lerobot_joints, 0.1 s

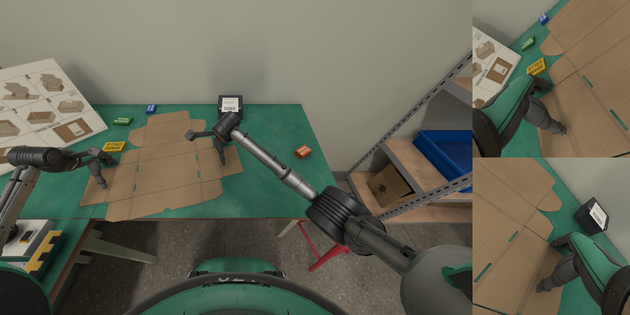R joints 45 3 -50 82 14 -80 36, 532 63 820, -10 -2 -99, 96 24 -11, 95, tips 15 -8 124, 21 99 126, 4 104 125, -12 103 122, -28 101 104. L joints -6 42 19 106 38 -72 12, 435 467 819, -9 -1 -100, -96 -25 9, 95, tips 15 8 124, 21 -102 125, 4 -103 125, -12 -102 122, -27 -98 106. Torso joints 262. Base. Head 0 46. Camera 125 1 1308, 62 0 -79, 0 -100 0
{"right_j1.pos": 44.8, "right_j2.pos": 3.2, "right_j3.pos": -50.0, "right_j4.pos": 82.1, "right_j5.pos": 13.7, "right_j6.pos": -79.7, "right_j7.pos": 36.1, "right_grip.pos": 99, "right_thumb_x.pos": 14.6, "right_thumb_y.pos": -8.2, "right_thumb_z.pos": 124.1, "right_index_x.pos": 20.9, "right_index_y.pos": 99.0, "right_index_z.pos": 126.3, "right_middle_x.pos": 4.4, "right_middle_y.pos": 104.0, "right_middle_z.pos": 125.2, "right_ring_x.pos": -12.2, "right_ring_y.pos": 102.6, "right_ring_z.pos": 121.8, "right_little_x.pos": -28.2, "right_little_y.pos": 101.1, "right_little_z.pos": 104.1, "left_j1.pos": -5.8, "left_j2.pos": 42.5, "left_j3.pos": 18.8, "left_j4.pos": 106.5, "left_j5.pos": 38.1, "left_j6.pos": -72.1, "left_j7.pos": 12.3, "left_grip.pos": 99, "left_thumb_x.pos": 15.1, "left_thumb_y.pos": 7.8, "left_thumb_z.pos": 124.1, "left_index_x.pos": 21.0, "left_index_y.pos": -101.9, "left_index_z.pos": 125.4, "left_middle_x.pos": 3.7, "left_middle_y.pos": -103.1, "left_middle_z.pos": 125.0, "left_ring_x.pos": -12.5, "left_ring_y.pos": -102.3, "left_ring_z.pos": 121.6, "left_little_x.pos": -27.2, "left_little_y.pos": -98.0, "left_little_z.pos": 105.5, "t1.pos": 262.0, "forward.pos": 0.0, "left.pos": 0.0, "turn_left.pos": 0.0, "pan.pos": 0.0, "tilt.pos": 45.9}

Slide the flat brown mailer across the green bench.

{"right_j1.pos": 42.6, "right_j2.pos": 5.0, "right_j3.pos": -50.0, "right_j4.pos": 86.5, "right_j5.pos": 13.3, "right_j6.pos": -81.7, "right_j7.pos": 37.2, "right_grip.pos": 98, "right_thumb_x.pos": 14.7, "right_thumb_y.pos": -8.1, "right_thumb_z.pos": 123.7, "right_index_x.pos": 21.1, "right_index_y.pos": 101.3, "right_index_z.pos": 125.5, "right_middle_x.pos": 3.4, "right_middle_y.pos": 101.5, "right_middle_z.pos": 125.2, "right_ring_x.pos": -12.2, "right_ring_y.pos": 102.0, "right_ring_z.pos": 121.1, "right_little_x.pos": -28.1, "right_little_y.pos": 101.0, "right_little_z.pos": 104.0, "left_j1.pos": -7.7, "left_j2.pos": 41.9, "left_j3.pos": 19.6, "left_j4.pos": 108.7, "left_j5.pos": 37.8, "left_j6.pos": -72.6, "left_j7.pos": 12.8, "left_grip.pos": 98, "left_thumb_x.pos": 15.2, "left_thumb_y.pos": 7.8, "left_thumb_z.pos": 124.0, "left_index_x.pos": 21.0, "left_index_y.pos": -101.4, "left_index_z.pos": 125.2, "left_middle_x.pos": 4.0, "left_middle_y.pos": -101.8, "left_middle_z.pos": 125.3, "left_ring_x.pos": -12.5, "left_ring_y.pos": -101.7, "left_ring_z.pos": 121.6, "left_little_x.pos": -28.1, "left_little_y.pos": -101.2, "left_little_z.pos": 103.5, "t1.pos": 261.9, "forward.pos": -0.2, "left.pos": 0.0, "turn_left.pos": 0.0, "pan.pos": 0.0, "tilt.pos": 45.9}
